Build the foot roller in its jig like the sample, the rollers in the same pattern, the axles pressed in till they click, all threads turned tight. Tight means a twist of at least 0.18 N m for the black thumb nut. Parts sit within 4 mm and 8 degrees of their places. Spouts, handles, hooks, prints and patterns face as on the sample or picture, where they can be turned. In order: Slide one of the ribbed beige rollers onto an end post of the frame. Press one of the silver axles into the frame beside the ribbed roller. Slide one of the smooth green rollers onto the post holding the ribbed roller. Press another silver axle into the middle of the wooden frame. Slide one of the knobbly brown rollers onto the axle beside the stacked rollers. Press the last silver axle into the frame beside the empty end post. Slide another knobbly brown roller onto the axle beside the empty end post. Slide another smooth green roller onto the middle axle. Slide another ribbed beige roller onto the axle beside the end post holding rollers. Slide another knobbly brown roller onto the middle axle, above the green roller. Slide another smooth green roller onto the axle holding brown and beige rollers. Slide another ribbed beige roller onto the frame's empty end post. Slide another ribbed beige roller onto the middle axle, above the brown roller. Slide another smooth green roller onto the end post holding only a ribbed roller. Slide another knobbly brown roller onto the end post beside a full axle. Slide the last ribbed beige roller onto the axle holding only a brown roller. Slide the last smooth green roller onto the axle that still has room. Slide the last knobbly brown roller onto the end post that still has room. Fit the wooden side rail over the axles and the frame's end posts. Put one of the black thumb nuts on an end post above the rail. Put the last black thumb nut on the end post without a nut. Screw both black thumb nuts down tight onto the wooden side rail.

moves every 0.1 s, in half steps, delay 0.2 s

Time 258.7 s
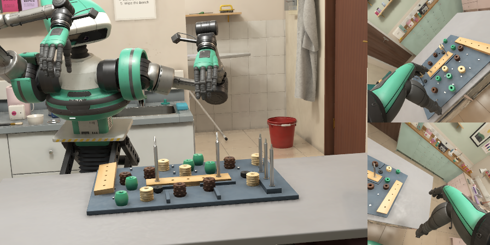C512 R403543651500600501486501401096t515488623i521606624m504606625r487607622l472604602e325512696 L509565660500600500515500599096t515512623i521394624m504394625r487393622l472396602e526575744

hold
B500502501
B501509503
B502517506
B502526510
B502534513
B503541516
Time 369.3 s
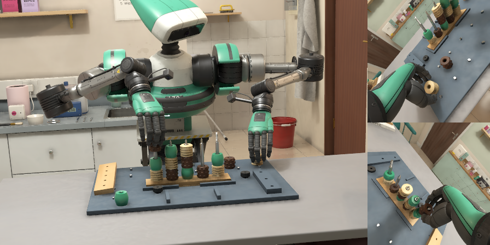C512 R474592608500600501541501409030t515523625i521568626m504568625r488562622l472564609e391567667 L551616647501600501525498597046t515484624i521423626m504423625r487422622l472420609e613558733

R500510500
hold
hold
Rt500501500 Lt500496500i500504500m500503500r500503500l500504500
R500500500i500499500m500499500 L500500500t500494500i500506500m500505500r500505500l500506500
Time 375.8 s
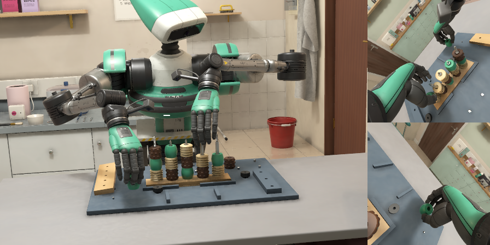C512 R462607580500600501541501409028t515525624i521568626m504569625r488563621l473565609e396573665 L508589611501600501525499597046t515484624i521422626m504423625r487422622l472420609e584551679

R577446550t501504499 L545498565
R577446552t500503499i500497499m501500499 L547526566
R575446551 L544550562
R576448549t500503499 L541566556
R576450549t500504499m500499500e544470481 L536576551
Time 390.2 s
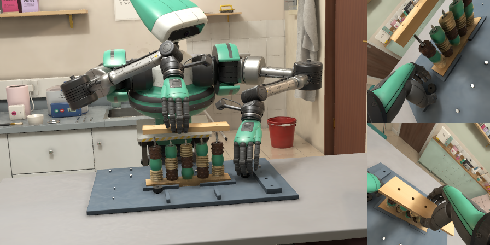C512 R493582609500600502508502400049t515515624i521579625m504579625r487579622l472576609e413560657 L538617617501600502533498594042t515481624i521424625m504424626r487424622l472422609e603561700

R500506500
R500508500
hold
R499502502
hold
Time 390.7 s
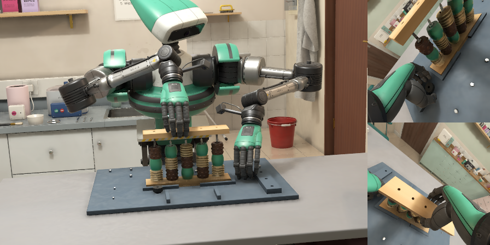C512 R493585609502600501509501400049t515515624i521579625m504579625r487579622l472576609e411562658 L538619617501600502533498594042t515481624i521424625m504424626r487424622l472422609e603562700

L500500500
R500500500
hold
hold
hold
R501502503
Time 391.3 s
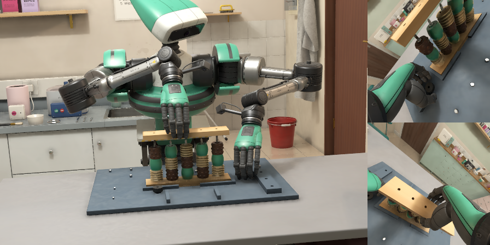C512 R493586609502600501509501400049t515515624i521579625m504579625r487579622l472576609e411563658 L538620616501600502533498594042t515481624i521424625m504424626r487424622l472422609e603562700

R501508503
R500514500
R498518499
R500518500
R500516500
R499512502
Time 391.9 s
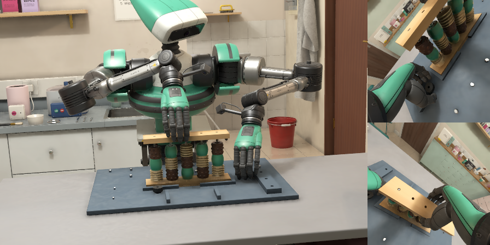C512 R493589609501600501509501400049t515515624i521579625m504579625r487579622l472576609e411564658 L538620617501600502533498594042t515481624i521424625m504424626r487424622l472422609e603562700

R499506502
hold
R500500500
hold
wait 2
R500502500t500509499i500495500m500497499r500499500 L499500502t500496500i500505500m500507499r500506500l500507500
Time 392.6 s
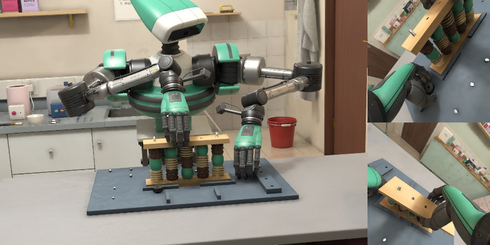C512 R493592609502600501509501400049t515515624i521579625m504579625r487579622l472576609e410566658 L538619617501600502533498594042t515481624i521424625m504424626r487424622l472422609e603562700

Rt500499500i500499500m500499500r500499500 Lt500490500i500511500m500512499r500511500l500511500
Ri500501500m500501500r500501500l500501500 L500502500t500490501i500511500m500506500r500510500l501506500
Rt500499500i500502500m500502500r500502500l500502500 Lt500497501i500505500m500505500l501505500
Rt500499500i500503500m500503500r500503500l500503500 Lt500497500i500502500
Rt500498500i500503500m500503500r500504500l500504500 L500496500i500502500
R497490501500498500500t500494500i500505500m500505500r500506500l500511500 L500484500t501491498i500505499m500503499
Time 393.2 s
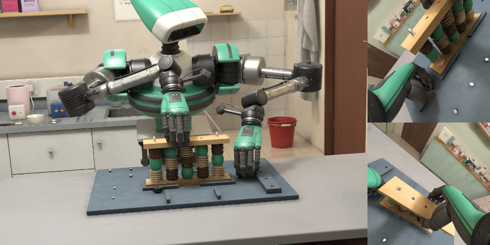C512 R493592609501600501509501400053t515513624i521581625m504580625r487580622l472577609e410566658 L538620617501600502533498594023t515473625i521435625m504433625r487435622l473431609e603562700

R493480501500496500500t500495500e490486502 L500470500t501486496i499508498m500504499r500506500l500506500
R478472499500490500500 L499446502t501486496i499508498m500505498
R458472498500484500500 L499426502t501489497m500506498r500506500l500505500
R437474498500476500500 L495408502t500494498i500505498m500505498
R422478497500468500500 L488398501t500497499i500503499m500503499
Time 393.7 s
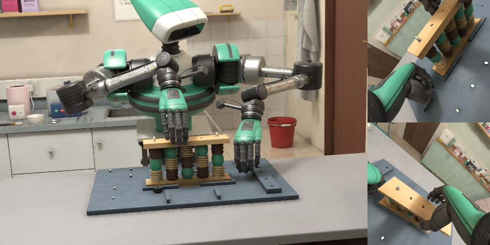C512 R491589609501600502513501401064t515507624i521586625m504586625r487587622l472589609e408564659 L538613617501600502533498594017t515469624i521438625m504435625r487440622l473438609e603560700

R412484494500464500500 L472400497500498500500t500498500i500502500e485464476
R410488495500464500500e424500546 L455412494i500501500e474462464
R408488494500464500500 L432432491501498498500
R411486493499464502500 L414450488501496498500m501502500
R411490493499462502500 L403472487500496500500t499497499m501501500
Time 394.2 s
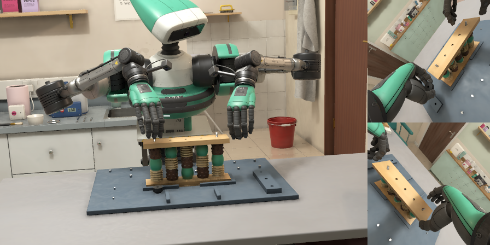C512 R470584607501600502541501409064t515507624i521586625m504586625r487587622l472589609e389564668 L532588616501600501532498595019t515471624i521438625m503436625r487443622l473440609e600552695

R411488493500464500500 L397482486498496499500t499498499i500501500
R419490495502468501500 L392490486498496499500e423478441
R432490496500472500500 L392494486500496500500t500499500e419476448
R454494498500480500500 L392496486499496502500i500500499
R471496498499488502500 L395498485499496502500
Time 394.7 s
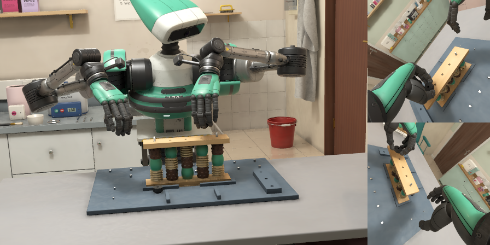C512 R446580605500600501569501427064t515507624i521586625m504586625r487587622l472589609e376564679 L505580612502600502529498596020t515471624i521438625m504436626r487443622l473440609e582546678

R488498498 L406496486499496502500i500499500
L420496489498496499500
L444496495i500501500
L465496497499498502500
L486498497
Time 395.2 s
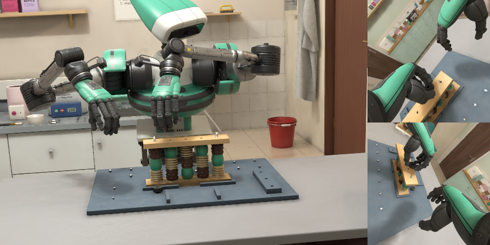C512 R439580604500600501576501435064t515507624i521586625m504586625r487587622l472589609e374564681 L479579607502600502525498597020t515472625i521437625m504436626r487443622l473440609e559543668

hold
L500500500
R499500502 Le504494502
hold
hold
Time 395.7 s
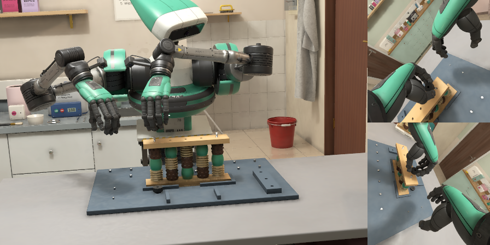C512 R439580604500600501576501435064t515507624i521586625m504586625r487587622l472589609e374564681 L474579606501600502524498597020t515472625i521438625m504436626r487443622l473440609e555543666

hold
hold
L500506500
L498512499
L497514501
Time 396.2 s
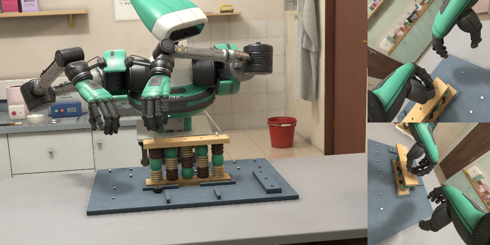C512 R439580605500600501576501435064t515507624i521586625m504586625r487587622l472589609e374564681 L474579606501600502525498597020t515472625i521438625m504436626r487443622l473440609e555543667

L497514501
L500512500
L500510500
L500506500
L500504500
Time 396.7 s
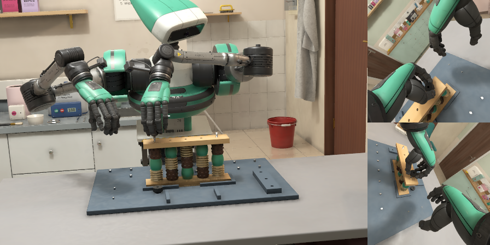C512 R439580605500600501576501435064t515507624i521586625m504586625r487587622l472589609e374564681 L473583606501600502524498597020t515472625i521438625m504436626r487443622l473440609e555544666

hold
L501502503
hold
L500500500
hold
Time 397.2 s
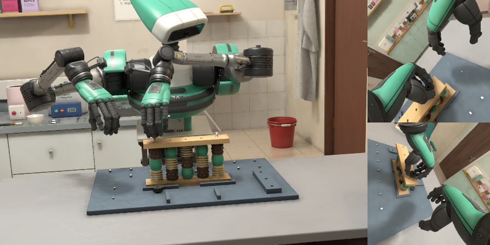C512 R439580605500600501576501435064t515507624i521586625m504586625r487587622l472589609e374564681 L473584606501600502524498597020t515472625i521438625m504436626r487443622l473440609e555545666

hold
hold
L500502500
L500506500
L502508501
L502506501
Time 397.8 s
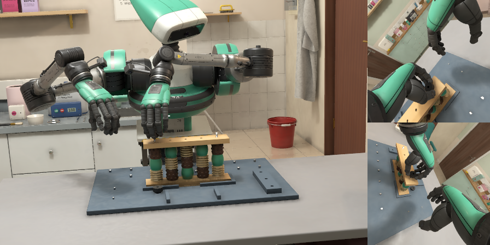C512 R439580605500600501576501435064t515507624i521586625m504586625r487587622l472589609e374564681 L473584606501600502524498597020t515472625i521438625m504436626r487443622l473440609e555545666

L500504500
L500502500500504500500
L501500503500524500500
L501498503500546500500t501499500
L503498504502566501500e525516504
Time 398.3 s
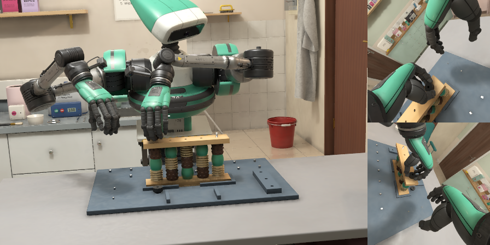C512 R438580605500600501576501435064t515507624i521586625m504586625r487587622l472589609e374564681 L473586606501600502528498596020t515472625i521438625m504436625r487443622l473440609e555546666

L503498504502580501500
L503498504501586503500t499499499
L504498502501584503500i500501500
L504498502501572503500
L504498502501554503500t498496499i500503499
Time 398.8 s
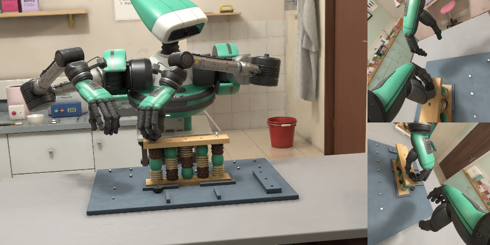C512 R439580605500600501576501435064t515507624i521586625m504586625r487587622l472589609e374564681 L474586607501600502582498557021t516472624i521437625m504436625r487443622l473440609e560552667

L502498501500530500500t498493499i500505499
Lt499492499m500502499
Lt499494499
Lt499496499i499502499
Lt499498499
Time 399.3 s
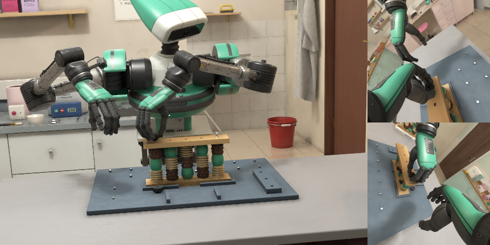C512 R439580605500600501576501435064t515507624i521586625m504586625r487587622l472589609e374564681 L474586607501600502596498527020t516471624i522438626m504436625r487443622l473440609e556556665

L500500500t500499500i500501500m500501500
Lt501500500i501500500m500499500r500499500l500499500
L502502501t500501500i501499500m500498500r500498500l500498500
L502500501t500501500i500498500m500497500r500497500l500497500
L500488500t499502500i500497500m500497500r500497500l500497500
L499476497t499505500i500493500m500495500r500493500l500493500
L498470490500502500500t499509500i500489500m500491500r500488500l500488500
L501474478500504500500m500493500r500488500l500488500
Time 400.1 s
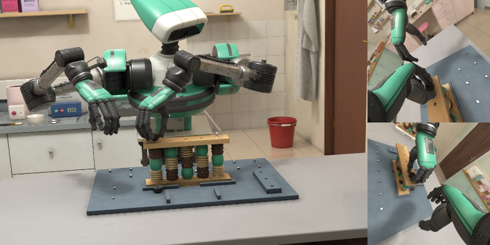C512 R439580605500600501576501435064t515507624i521586625m504586625r487587622l472589609e374564681 L474585607501600502596498527025t516473625i522435626m504433625r487440622l473437609e556556665

L500498462500508500500t500504500i499496500r500490500l500491500
L502524449500510500500r500495500l500496500
L503550447500508500500
L501568455500506500500
L502574471e473524499
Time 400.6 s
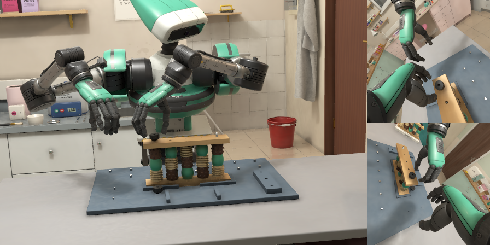C512 R439580605500600501576501435064t515507624i521586625m504586625r487587622l472589609e374564681 L475583599501600502597498522042t515482625i521425626m504424625r487424622l473422609e547554664

L500572487497502501500e494528499
L502570496e503534499
L503566499e504532500
L500558500
L499548502
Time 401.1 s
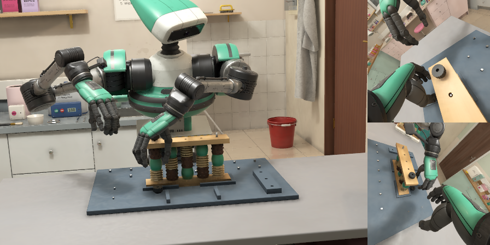C512 R439580605500600501576501435064t515507624i521586625m504586625r487587622l472589609e374564681 L475603592501600502598498519042t515482625i521425626m504424625r487424622l473422609e540561664

L499532502
L500520500
L500510500
hold
hold
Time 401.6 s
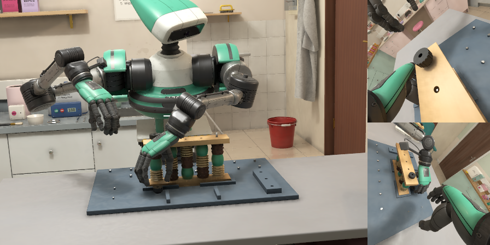C512 R439580605500600501576501435064t515507624i521586625m504586625r487587622l472589609e374564681 L475614592501600501598499519042t515482625i521425626m504424625r487424622l473422609e541567664

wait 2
L511498501500506500500
L521498502500510500500
L527500501500510500500
L526500502502510501500
L517500502502508501500
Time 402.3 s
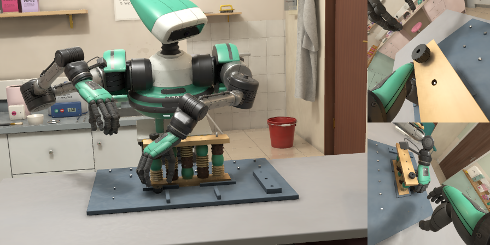C512 R439580605500600501576501435064t515507624i521586625m504586625r487587622l472589609e374564681 L478615592501600501599499515042t515482625i521425626m504424625r487424622l473422609e541567664

hold
hold
hold
hold
L500498500498496499500
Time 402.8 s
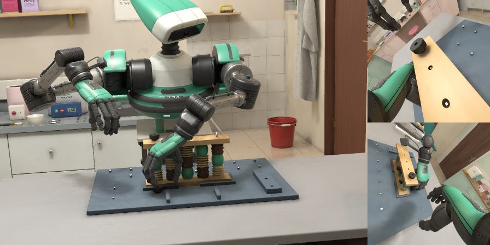C512 R439580605500600501576501435064t515507624i521586625m504586625r487587622l472589609e374564681 L481615593501600502600499510042t515482625i521425626m504424625r487424622l473422609e542567664

L501498503498494499500
L500498504500492500500
L500498504502490501500
L501500503500492500500
L501502503500494500500
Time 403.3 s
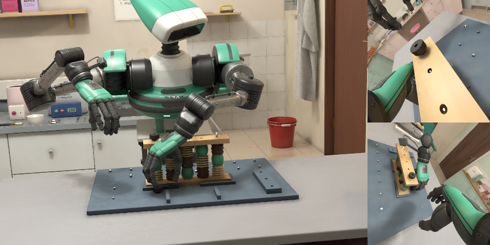C512 R439580605500600501576501435064t515507624i521586625m504586625r487587622l472589609e374564681 L481615593501600502599499515042t515482625i521425626m504424625r487424622l473422609e545568665

hold
hold
hold
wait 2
L500484500500502500500
L502464501500508500500
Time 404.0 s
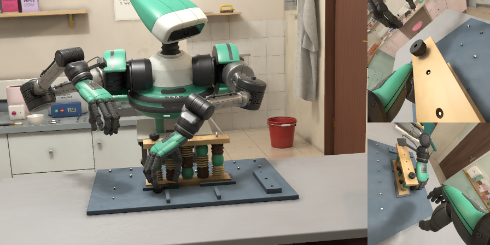C512 R439580605500600501576501435064t515507624i521586625m504586625r487587622l472589609e374564681 L481615593501600502598499518042t515482625i521425626m504424625r487424622l473422609e547568665

L503438499500516500500
L506424497500520500500
L504440497500518500500
L503472499500514500500
L503516499500508500500
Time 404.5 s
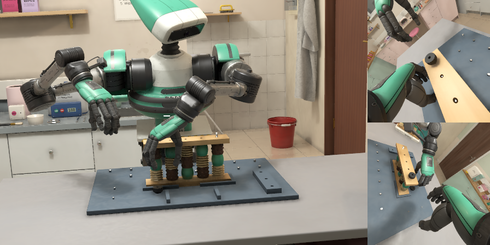C512 R439580605500600501576501435064t515507624i521586625m504586625r487587622l472589609e374564681 L482601593501600502600499507042t515482625i521425626m504424625r487424622l473422609e543562664

L503546499500504500500e497514501
L503560499
L503558499
L499544502
L499526502
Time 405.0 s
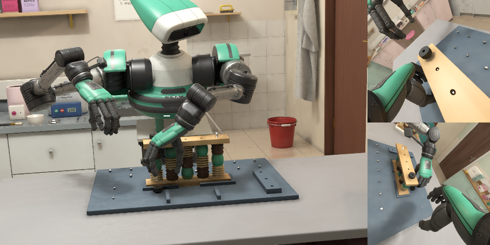C512 R439580605500600501576501435064t515507624i521586625m504586625r487587622l472589609e374564681 L483610593501600502600499501042t515482625i521425626m504424625r487424622l473422609e540563664

L500512500
hold
hold
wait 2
L500484500
L500466500
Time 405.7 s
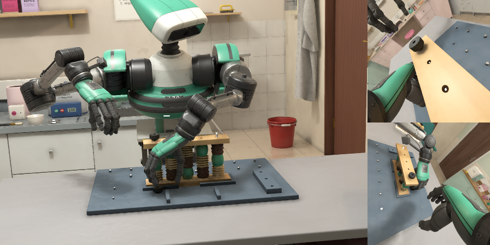C512 R439580605500600501576501435064t515507624i521586625m504586625r487587622l472589609e374564681 L482615593501600502600499501042t515482625i521425625m504424625r487424622l473422609e539566664

L499440502
L501426503
L501448503500496500500
L501490503500492500500
L501538503500490500500
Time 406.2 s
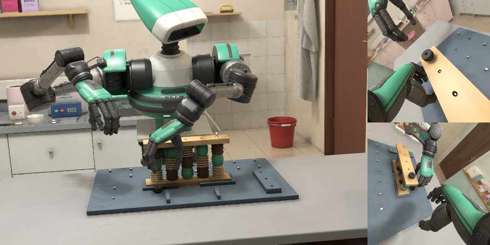C512 R439580605500600501576501435064t515507624i521586625m504586625r487587622l472589609e374564681 L482603593501600502600499501042t515482625i521425626m504424625r487424622l473422609e540561664

L499568502500490500500e520530504
L499564502500492500500e514526503
L499540502500496500500
L501520503
hold
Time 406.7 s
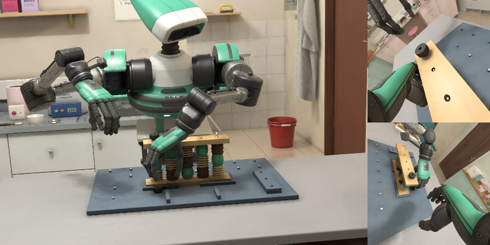C512 R439580605500600501576501435064t515507624i521586625m504586625r487587622l472589609e374564681 L482612593501600502600499509042t515482625i521425626m504424625r487424622l473422609e544566664

hold
hold
hold
L500498500500496500500
L497498501500494500500
L497498501500492500500
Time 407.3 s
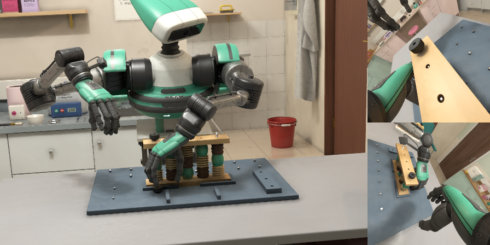C512 R439580605500600501576501435064t515507624i521586625m504586625r487587622l472589609e374564681 L482615593501600502599499510042t515482625i521425626m504424625r487424622l473422609e545567665

L496498503500490500500
L499500502500492500500
L499502502500494500500
hold
hold
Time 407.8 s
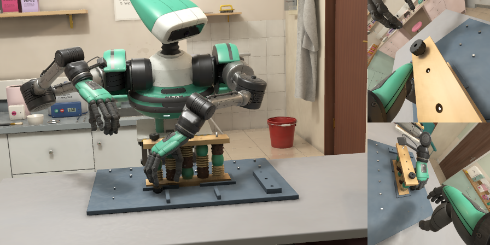C512 R439580605500600501576501435064t515507624i521586625m504586625r487587622l472589609e374564681 L482615594501600502598499518042t515482625i521425626m504424625r487424622l473422609e547568665

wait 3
L500498500500504500500
L499496497500508500500
L501498494500516500500
L502500492500522500500
L501500494500518500500
